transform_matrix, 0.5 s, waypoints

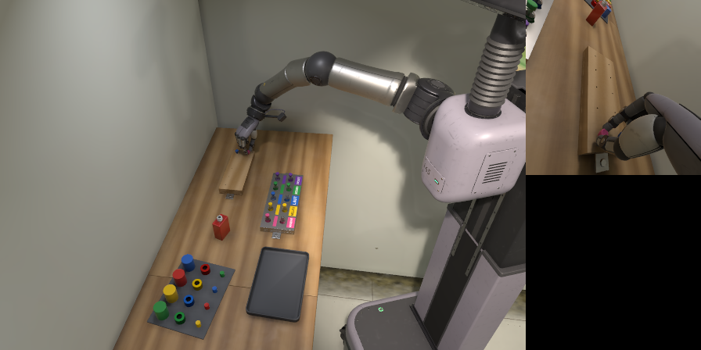R 494 -479 40, 4 2 -100, 86 50 4, 1, tips 13 28 104, 14 48 106, 6 37 54, -8 34 49. Base. Camera 611 619 889, -11 -74 -66, -98 20 -6
matrix: -0.501 0.864 0.036 0.494 0.865 0.501 0.021 -0.479 0.000 0.041 -0.999 0.040; gripper: 0.001; thumb: 0.013 0.028 0.104; index: 0.014 0.048 0.106; middle: 0.006 0.037 0.054; ring: -0.008 0.034 0.049
base: 0.000 0.000 0.000

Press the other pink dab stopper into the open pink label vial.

matrix: -0.501 0.864 0.036 0.493 0.865 0.501 0.021 -0.479 0.000 0.041 -0.999 0.063; gripper: 0.000; thumb: 0.013 0.037 0.102; index: 0.015 0.039 0.103; middle: 0.006 0.038 0.054; ring: -0.008 0.035 0.048
